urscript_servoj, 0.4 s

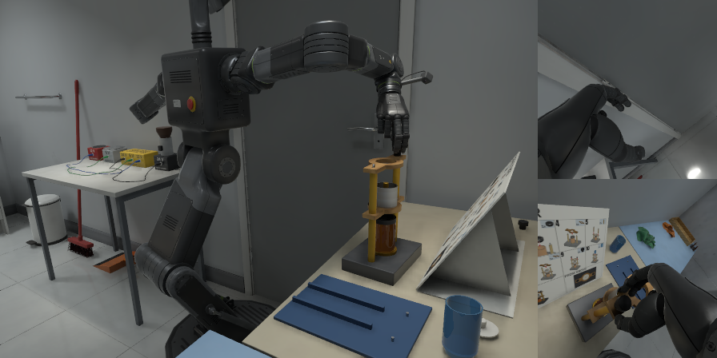R joints 52 103 -60 113 75 -111 147, 200 -589 307, 0 0 -100, -74 -67 0, 38, tips 14 21 124, 24 73 126, 6 74 125, -10 41 63, -21 40 56. L joints -20 63 44 132 66 -89 26, 323 426 345, 0 0 -100, -100 -10 0, 70, tips 15 -4 124, 24 -89 126, 6 -90 126, -10 -40 66, -22 -39 59. Torso joints 380. Base. Camera -683 -1126 503, 61 75 -27, 76 -64 -5
servoj([0.9031, 1.7989, -1.0508, 1.9668, 1.3094, -1.9432, 2.5660]) # right
rq_move(154) # right
set_thumb([0.014, 0.021, 0.124]) # right
set_index([0.024, 0.073, 0.126]) # right
set_middle([0.006, 0.074, 0.125]) # right
set_ring([-0.010, 0.041, 0.063]) # right
set_little([-0.021, 0.040, 0.056]) # right
servoj([-0.3483, 1.1012, 0.7716, 2.2980, 1.1481, -1.5581, 0.4474]) # left
rq_move(68) # left
set_thumb([0.015, -0.004, 0.124]) # left
set_index([0.024, -0.089, 0.126]) # left
set_middle([0.006, -0.090, 0.126]) # left
set_ring([-0.010, -0.040, 0.066]) # left
set_little([-0.022, -0.039, 0.059]) # left
set_torso([0.380])
set_base([0.000, 0.000, 0.0000])

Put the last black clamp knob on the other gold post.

servoj([0.9223, 1.8081, -1.0002, 1.9652, 1.3249, -2.0014, 2.5352]) # right
rq_move(156) # right
set_thumb([0.015, 0.021, 0.124]) # right
set_middle([0.006, 0.072, 0.126]) # right
set_ring([-0.010, 0.040, 0.066]) # right
set_little([-0.022, 0.040, 0.058]) # right
set_ring([-0.010, -0.040, 0.065]) # left
set_little([-0.021, -0.039, 0.059]) # left
set_base([0.000, 0.000, -0.0003])
